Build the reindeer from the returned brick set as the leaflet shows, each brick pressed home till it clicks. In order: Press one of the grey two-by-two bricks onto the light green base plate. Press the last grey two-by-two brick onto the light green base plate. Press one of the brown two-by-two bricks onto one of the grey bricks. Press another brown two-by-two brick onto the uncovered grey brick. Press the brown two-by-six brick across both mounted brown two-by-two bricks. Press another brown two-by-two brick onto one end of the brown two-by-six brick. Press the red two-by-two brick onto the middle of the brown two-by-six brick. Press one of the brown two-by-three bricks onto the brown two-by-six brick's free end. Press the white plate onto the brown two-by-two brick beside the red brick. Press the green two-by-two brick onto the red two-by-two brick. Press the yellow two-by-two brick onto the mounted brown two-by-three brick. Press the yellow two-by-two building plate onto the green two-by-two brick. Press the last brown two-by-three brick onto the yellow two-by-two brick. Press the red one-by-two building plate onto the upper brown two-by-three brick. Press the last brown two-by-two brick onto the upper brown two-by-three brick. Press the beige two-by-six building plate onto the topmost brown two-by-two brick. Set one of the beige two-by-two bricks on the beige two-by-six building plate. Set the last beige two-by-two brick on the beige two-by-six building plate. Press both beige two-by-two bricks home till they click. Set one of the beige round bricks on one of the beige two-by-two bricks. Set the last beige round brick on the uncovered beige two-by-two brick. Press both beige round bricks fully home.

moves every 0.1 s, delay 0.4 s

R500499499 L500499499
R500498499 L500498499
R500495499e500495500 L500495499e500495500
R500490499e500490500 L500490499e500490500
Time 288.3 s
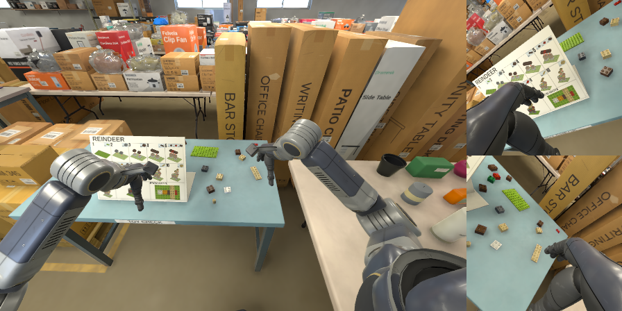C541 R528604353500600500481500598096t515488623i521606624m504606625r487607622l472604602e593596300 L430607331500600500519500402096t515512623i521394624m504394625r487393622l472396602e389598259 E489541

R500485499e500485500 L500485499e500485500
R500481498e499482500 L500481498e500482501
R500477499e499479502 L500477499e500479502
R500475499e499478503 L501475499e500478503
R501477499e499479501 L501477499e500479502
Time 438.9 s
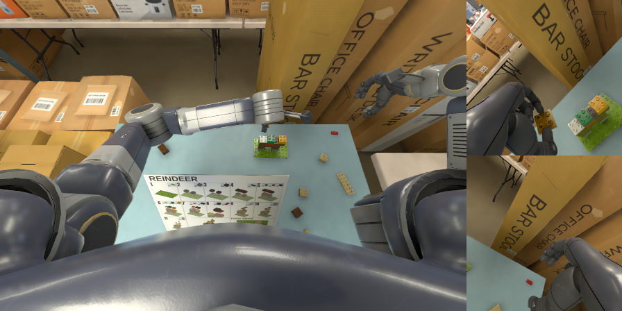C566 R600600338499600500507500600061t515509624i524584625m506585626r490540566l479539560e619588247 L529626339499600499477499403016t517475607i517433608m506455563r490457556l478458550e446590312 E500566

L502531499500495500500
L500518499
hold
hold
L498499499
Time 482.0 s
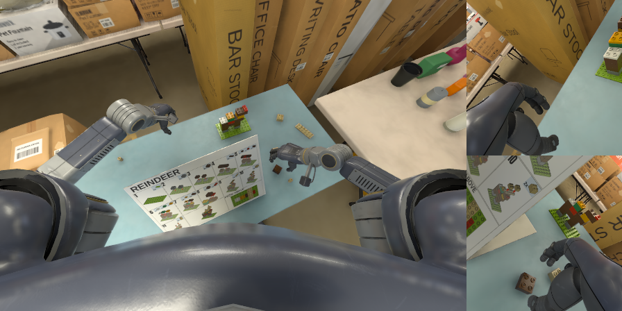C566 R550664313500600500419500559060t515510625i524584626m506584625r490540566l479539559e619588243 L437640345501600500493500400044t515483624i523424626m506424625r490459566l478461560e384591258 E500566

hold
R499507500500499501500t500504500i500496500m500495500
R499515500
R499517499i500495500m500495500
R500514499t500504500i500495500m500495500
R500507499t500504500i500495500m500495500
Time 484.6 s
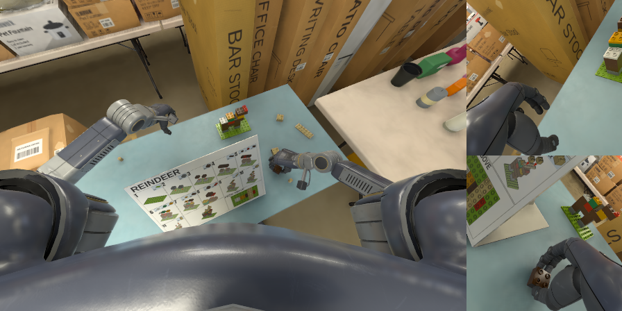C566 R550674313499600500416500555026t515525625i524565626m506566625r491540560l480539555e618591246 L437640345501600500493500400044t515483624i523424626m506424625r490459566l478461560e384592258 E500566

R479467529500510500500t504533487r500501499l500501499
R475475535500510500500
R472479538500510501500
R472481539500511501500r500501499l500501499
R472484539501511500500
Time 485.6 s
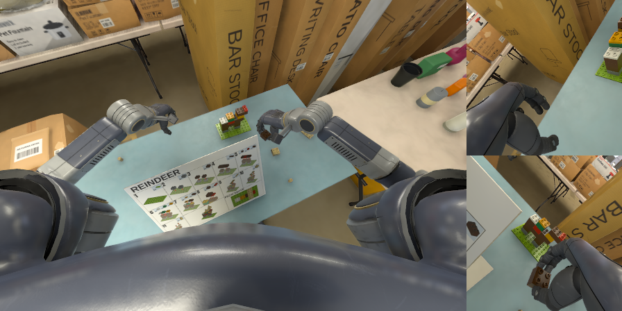C566 R531641340499600500437500578026t515525624i524565626m506566625r490542556l478541551e609597270 L438640345501600500493500400044t515483624i523424626m506424625r490459566l478461560e384592258 E500566

R474499537501509501500e469491532
R478506531501508500500e472492526
R486513520501506500500
R494516510501504500500
R500510503501502500500
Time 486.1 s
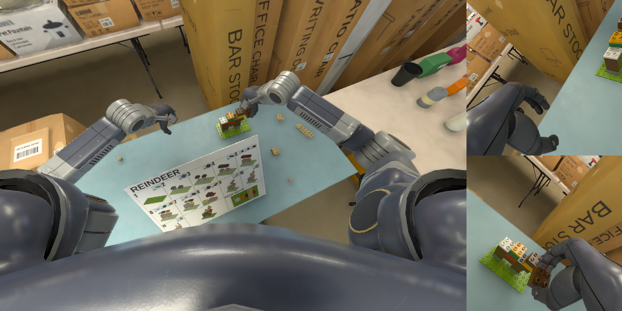C566 R514635362498600500454499589026t516525624i524565626m506566625r489543556l478542551e593595295 L438639345501600500493500400044t515483624i523424626m506424625r490459566l478461560e384591258 E500566

hold
hold
hold
R501502499501501501500
R501504499501502502500
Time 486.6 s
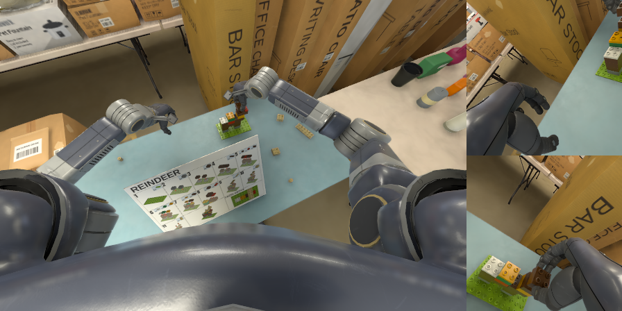C566 R507641373498600500463499593026t516525624i524565626m506566625r489543556l478542551e583594302 L438639345501600500493500400044t515483624i523424626m506424625r490459566l478461560e385591257 E500566

R501505499501501502500
R502506500
hold
R502501500
hold
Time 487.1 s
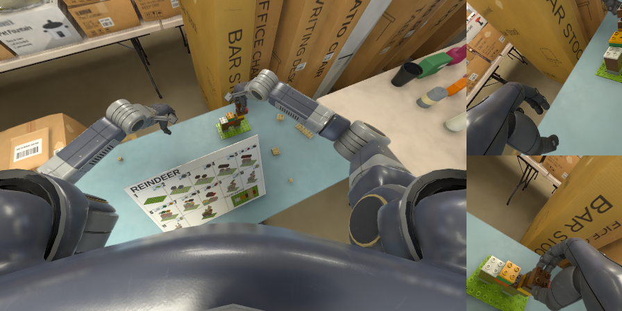C566 R508642373497600501464498593026t516525624i524565626m506566625r489543556l478542551e583595301 L438639345501600500493500400044t515483624i523424626m506424625r490459566l478461560e384591258 E500566

R501501499
R501502498
R501502498
hold
hold
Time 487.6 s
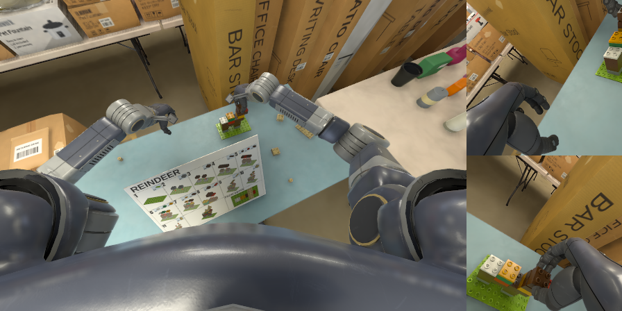C566 R508644373496600502465497593026t516525624i524565626m506566625r489543556l478542551e583596300 L438639345501600500493500400044t515483624i523424626m506424625r490459566l478461560e384591258 E500566

R501504498
R500507498
R500508498
R500508497
R500510496t505533488i497481493
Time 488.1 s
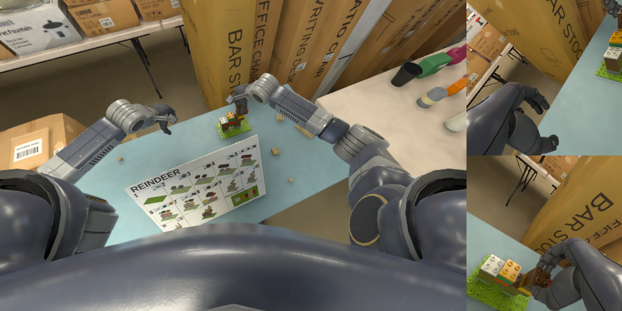C566 R508644373495600502465496593026t516525624i524565626m506566625r489543556l478542551e583597300 L438639345501600500493500400044t515483624i523424626m506424625r490459566l478461560e384591258 E500566

R501511496
R501511496
Rt503533488i497482494
R500511496
hold
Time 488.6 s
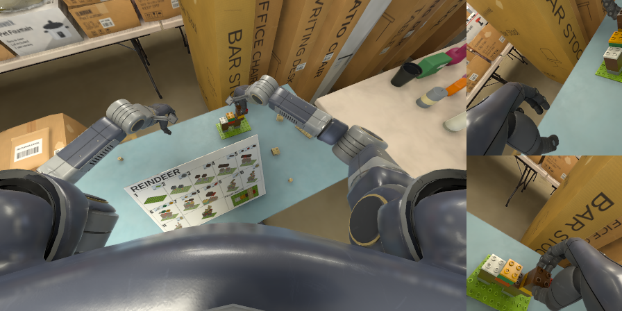C566 R508645373495600503465496593025t516525624i525565626m506566625r489543556l478542551e583598300 L438639345501600500493500400044t515483624i523424626m506424625r490459566l478461560e384591258 E500566

hold
hold
R500509497
R500507497
R501507497
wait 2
R501503498500500500500t501517495i498491497m500492497
R501501499t500499500i500499500m500499500
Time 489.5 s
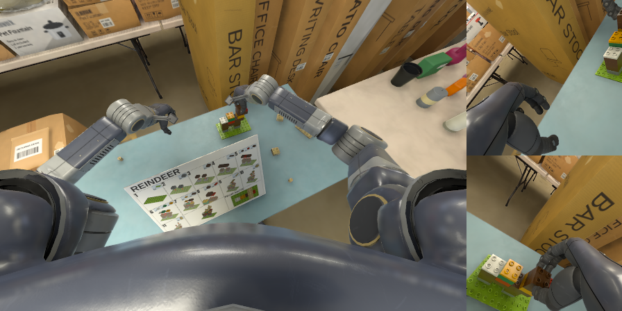C566 R508645373495600503465496593025t515525624i525565626m506566625r489543556l478542551e583598300 L438639345501600500493500400044t515483624i523424626m506424625r490459566l478461560e384591258 E500566

R501500499t500498500i500501500m500501500
R501499499t500498500i500503500m500503500
R501494498501500500500t500498500i500504500m500504500e502496502
R500488498t500494500i500509500m500508500r500499502l500499501
R500486499t500487500i500515500m500515500r501496504l501498505
R500487499t500488500i499514500m500514500r500499505l500499503
Rm500509500r500499503l501498505
